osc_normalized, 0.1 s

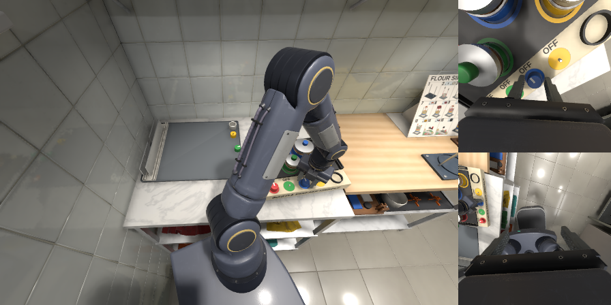R 369 -80 464, 0 0 -100, 0 -100 0, 110. L 415 287 71, 0 0 -100, 53 -85 0, 41. Base. Head 68 52. Camera 1 70 717, 23 57 -79, 93 -37 0

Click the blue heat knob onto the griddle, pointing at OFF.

[0.000, 0.000, 0.000, 0.000, 0.000, 0.000, -1.00, 0.000, 0.001, 0.018, 0.000, 0.000, 0.000, 0.25, 0.000, 0.000, 0.000, 0.000, 0.000]
